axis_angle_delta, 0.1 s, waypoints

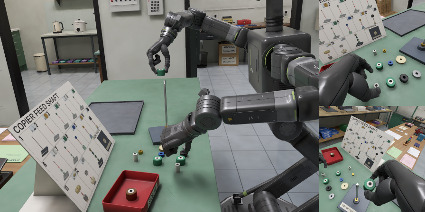R 467 92 270, -17 39 -91, 92 40 0, 15, tips 15 26 124, 15 67 125, 6 45 63, -10 43 56, -22 42 51. L 402 395 86, -5 -42 -91, -99 13 0, 26, tips 15 -18 124, 15 -76 125, 6 -43 74, -10 -41 66, -21 -39 59. Base. Camera 364 1199 540, 10 -93 -35, -99 -8 -6

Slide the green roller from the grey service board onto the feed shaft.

right position: -0.8 1.9 -0.3; rotation: 0.24 -0.80 -0.56 0.2; gripper: 0.1; thumb: 0.1 1.4 -0.4; index: 0.2 -1.4 -0.4; middle: 0.0 -0.1 0.0; ring: 0.0 0.0 0.0; little: 0.0 0.0 0.0
left position: 0.0 0.0 0.0; rotation: 0.83 -0.55 0.07 0.2; gripper: 2.6; thumb: 0.0 0.0 0.0; middle: 0.0 0.0 0.0; ring: 0.0 0.0 -0.1; little: 0.0 0.0 0.0
base: 0.0 -0.1 0.0
